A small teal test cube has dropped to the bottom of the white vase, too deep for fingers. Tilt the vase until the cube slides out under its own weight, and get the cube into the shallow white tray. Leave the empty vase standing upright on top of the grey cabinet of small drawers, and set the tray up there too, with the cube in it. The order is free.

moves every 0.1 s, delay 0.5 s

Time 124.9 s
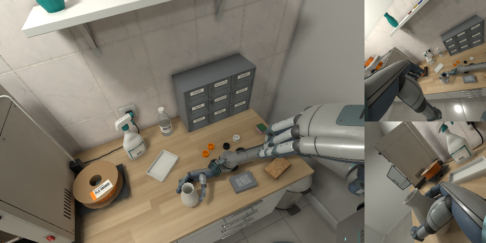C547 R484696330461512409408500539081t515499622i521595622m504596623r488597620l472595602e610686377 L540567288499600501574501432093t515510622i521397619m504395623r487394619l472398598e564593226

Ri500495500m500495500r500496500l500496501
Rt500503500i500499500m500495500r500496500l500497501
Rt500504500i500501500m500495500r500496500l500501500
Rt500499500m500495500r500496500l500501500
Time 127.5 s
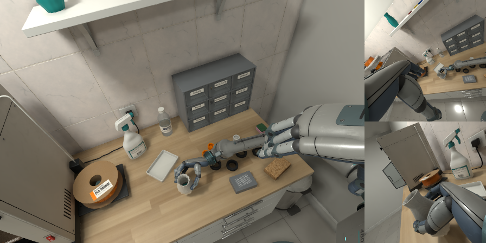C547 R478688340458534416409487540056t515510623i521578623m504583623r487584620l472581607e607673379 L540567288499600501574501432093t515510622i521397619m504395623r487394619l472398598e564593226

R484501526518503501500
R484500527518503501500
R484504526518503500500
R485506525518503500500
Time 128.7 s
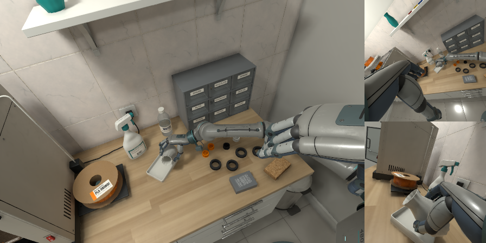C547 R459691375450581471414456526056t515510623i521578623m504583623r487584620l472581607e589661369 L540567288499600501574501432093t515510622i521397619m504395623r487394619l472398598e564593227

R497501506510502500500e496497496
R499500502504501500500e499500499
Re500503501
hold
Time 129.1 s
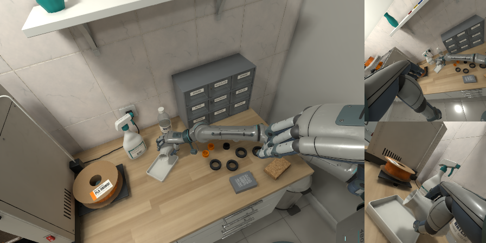C547 R455694383450587494414452519056t515510623i521578623m504583623r487584620l472581607e583660362 L540567288499600501574501432093t515510622i521397619m504395623r487394619l472398598e564593227

hold
R500500498508501499500t496517497m501492499r501497499l499499500
R501501496515502499500
R501500496518503499500
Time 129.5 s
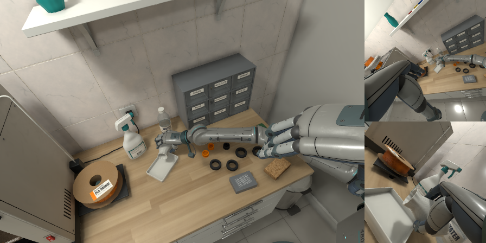C547 R453695388452587512414450512056t515510623i521578623m504583623r487584620l472581607e581659360 L540567288499600501574501432093t515510622i521397619m504395623r487394619l472398598e564593226

R502501496517503498500
R501502494517502497500
R501502493517502498500
R500502492517502498500
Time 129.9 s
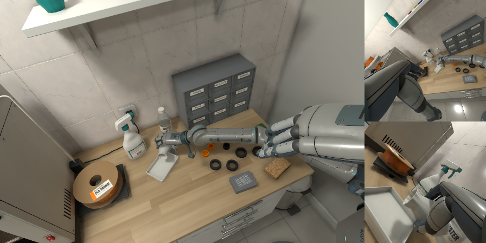C547 R453696387452586516414450511056t515510623i521578623m504583623r487584620l472581607e581658360 L540567288500600501574501432093t515510622i521397619m504395623r487394619l472398598e564593227

R499501492517502498500
R498501492515501498500
R499501493514501498500
R500501494513501498500
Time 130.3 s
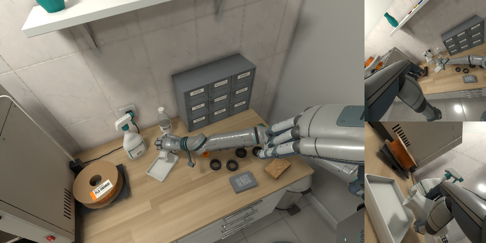C547 R453696386456581540412452501056t514510623i521578623m504583623r488584619l471581607e579649357 L540567288500600501574501432093t515510622i521397619m504395623r487394619l472398598e564593227

R499500493512500497500
R499500493512500497500
R499500493513500498500t498517497r500496500l501498500
R499502493513500498500
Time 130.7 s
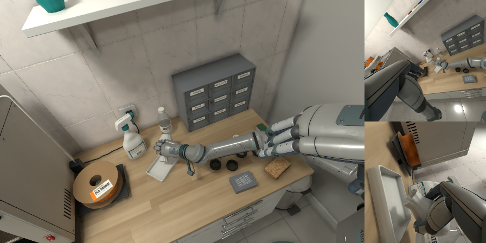C547 R453696383460570559411456492056t514510623i521578623m504583623r488584619l471581607e578649355 L540567288500600501574501432093t515510622i521397619m504395623r487394619l472398598e564593227

R499502494513500498500e496506495
R499501493513500498500l500502500
R499501494512500498500l500494501
R499501495509500499500l500502500
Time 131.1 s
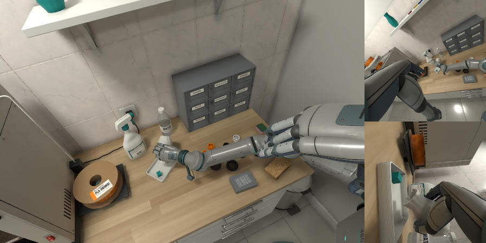C547 R453696381463559572409461484056t514510623i521578623m504583623r488584619l471581607e576649352 L540567288499600501574501432093t515510622i521397619m504395623r487394619l472398598e564593227

Rl500501500
hold
hold
R501487501496502500500
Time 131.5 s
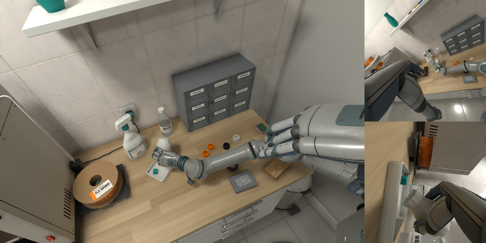C547 R453696378464545582408468478056t514510623i521578623m504583623r488584619l472582606e574651349 L540567288499600501574501432093t515510622i521397619m504395623r487394619l472398598e564593227

R501474502491504501500
R502467502487505503500
R503468503484505503500t499517497l500499500
R503468504482505504500
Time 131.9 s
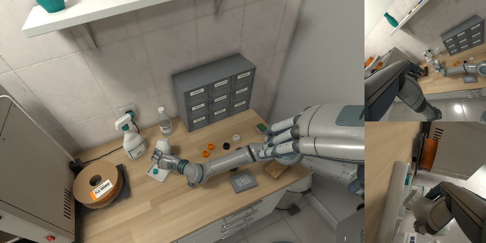C547 R452696377465539585408471475056t514510623i521578623m504583623r488584619l472583606e573652348 L540567288500600501574501432093t515510622i521397619m504395623r487394619l472398598e564593227

R505468505482506504500
R507469507482506505500l500503499
R508469508483505505500e511489511
R510470509483505506500t500517497l500504499
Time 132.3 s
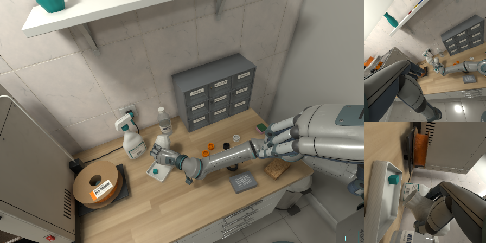C547 R453688378468548582407466483056t514510623i521578623m504583623r488584619l472583606e575647349 L540567288500600501574501432093t515510622i521397619m504395623r487394619l472398598e564593227

R511472510483505506500l500505499
R512472510483505506500
R513473510483506506500
R513473511483506507500
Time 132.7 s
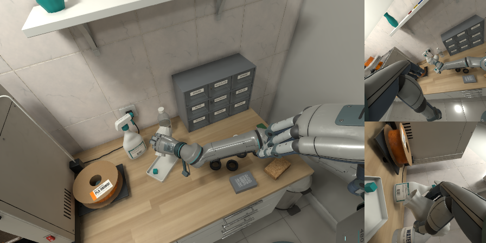C547 R455675379470566569409458501056t514510623i521578623m504583623r488584619l472583606e578640351 L540567288500600501574501432093t515510622i521397619m504395623r487394619l472398598e564593227

R513474512483505507500
R514474513484505507500e515496513
R515475512484505508500
R515474512484506509500
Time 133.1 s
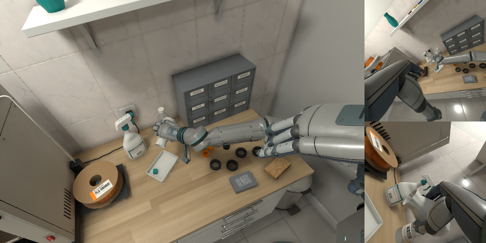C547 R460663383468579552414452519056t515510623i521578623m504583623r488584619l472589604e584635356 L540567288500600501574501432093t515510622i521397619m504395623r487394619l472398598e564593226

R515475512484506508500
R515476512484505508500
R516476513484505509500
R516477513485505510500
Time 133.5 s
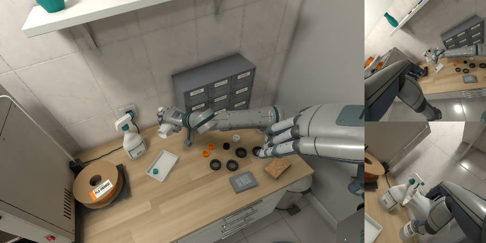C547 R465653386463586536421451536056t515510623i521578623m504583623r488584619l472589604e590632361 L540567288500600501574501432093t515510622i521397619m504395623r487394619l472398598e564593226

R516476514485506510500
R516477515485506510500e515501510
R515477515485505510500
R515479516486505511500
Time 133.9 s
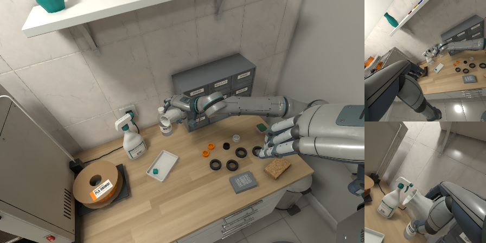C547 R472640392453587517432452556056t515510622i521578623m504583623r488584619l472589604e597629365 L540567288500600501574501432093t515510622i521397619m504395623r487394619l472398598e564593226

R515479517486505511500
R515480519486506511500
R514480520486506512500
R513482520486505512500
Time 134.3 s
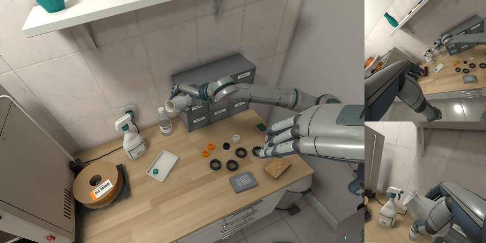C547 R478631396442582504443457570056t515510622i521578623m504583623r488584619l472589604e604628369 L540567288500600501574501432093t515510622i521397619m504395623r487394619l472398598e564593226

R512484522487505512500
R511486525487506513500
R510489526487506513500e506508506
R509492528487505513500
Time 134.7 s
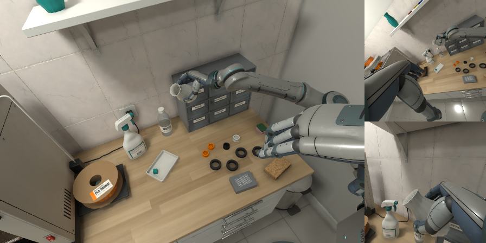C547 R485620404428569491457466584056t515510622i521578623m504583623r488584619l472589604e610628373 L540567288500600501574501432093t515510622i521397619m504395623r487394619l472398598e564593226

R507495529488505513500
R505498530488506513500
R503501530489506513500
R502502531490506513500
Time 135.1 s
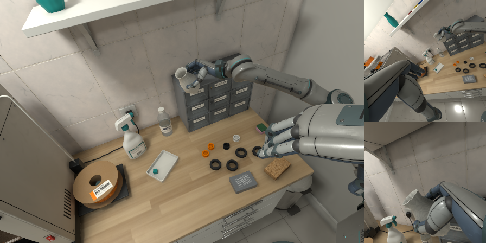C547 R490612413415551485470477593056t515510622i521578623m504583623r488584619l472589604e615629375 L540567288500600501574501432093t515510622i521397619m504395623r487394619l472398598e564593226

R502504534491506512500
R502506537494505507500
R501509538498504503500
R499515528500503501500
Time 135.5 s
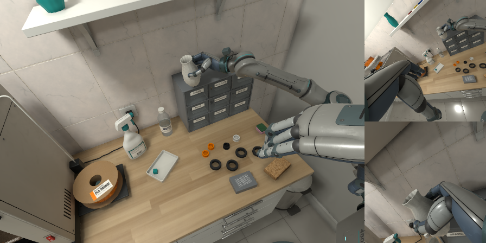C547 R493609426406530485481490598056t515510622i521578623m504583623r488584619l472589604e616633377 L540567288499600501574501432093t515510622i521397619m504395623r487394619l472398598e564593226

R498519517
R499513508
hold
hold
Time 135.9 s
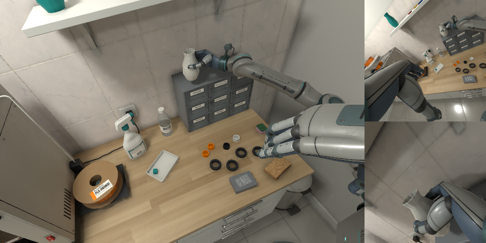C547 R494610439402514489489500599056t515510622i521578623m504583623r488584619l472589604e612636377 L540567288499600501574501432093t515510622i521397619m504395623r487394619l472398598e564593226

hold
hold
hold
R500501500
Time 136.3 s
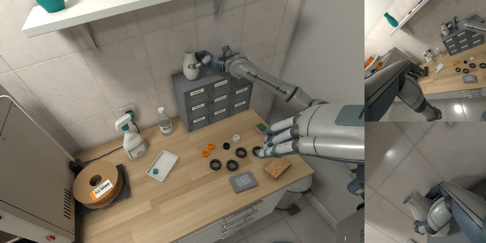C547 R494616449401512492492500600056t515510622i521578623m504583623r488584619l472589604e606640376 L540567288499600501574501432093t515510622i521397619m504395623r487394619l472398598e564593226

R500503500
R500504500
R500504500
R500504500
R500504500
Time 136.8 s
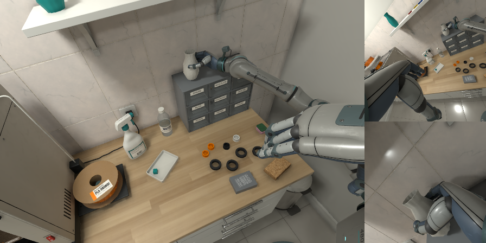C547 R494617450401512492492500600056t515510622i521578623m504583623r488584619l472589604e606640376 L540567288500600501574501432093t515510622i521397619m504395623r487394619l472398598e564593226

R501504500
R501504500
R500503500
R499503499
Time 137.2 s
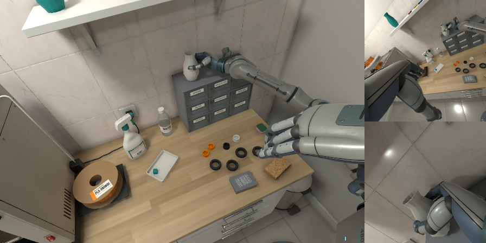C547 R494618449401512492492500600056t515510622i521578623m504583623r488584619l472589604e607640376 L540567288500600501574501432093t515510622i521397619m504395623r487394619l472398598e564593226

R500504499
R500500500
hold
hold
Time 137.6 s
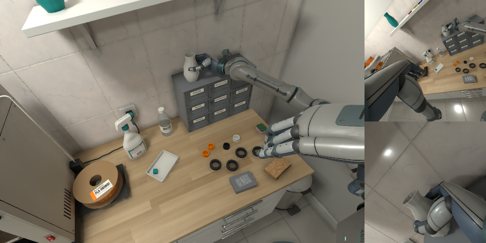C547 R494620450401512492492500600056t515510622i521578623m504583623r488584619l472589604e608641377 L540567288500600501574501432093t515510622i521397619m504395623r487394619l472398598e564593226

hold
hold
hold
Rt499516497i500492499l500499500
